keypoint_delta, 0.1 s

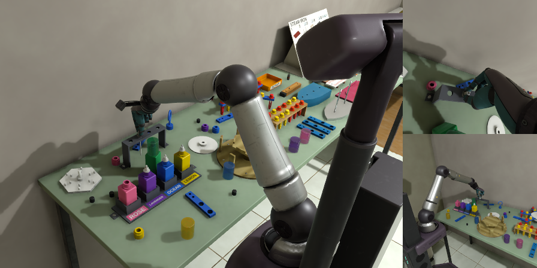R -176 762 1129, 0 100 0, -46 0 89, 0, tips 15 37 125, 16 59 126, 6 44 71, -10 40 63, -21 39 56. Base. Camera 880, 3 56 83, 100 -5 0

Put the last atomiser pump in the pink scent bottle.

R500458500502500496498500503t501510497i502489497m500500498r500500497l500500498
